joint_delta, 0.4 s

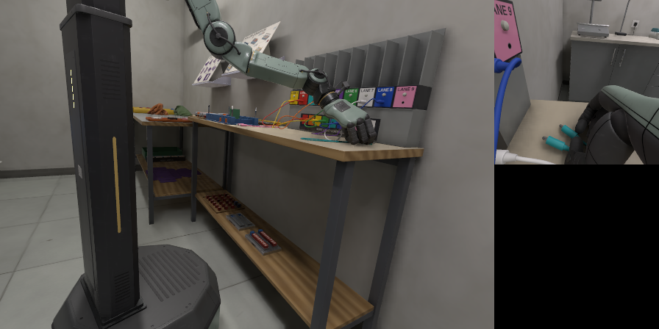R joints 45 22 56 -41 -49 106, 488 -541 848, 43 -26 -87, -53 -85 0, 0, tips 23 42 127, 25 70 129, 7 52 88, -14 48 78. Torso joints 792. Base. Camera -312 -827 934, 69 69 -23, 72 -69 7

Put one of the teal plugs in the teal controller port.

R500504485494508510508t499496503i499506503m500500501r500500502 B500500500
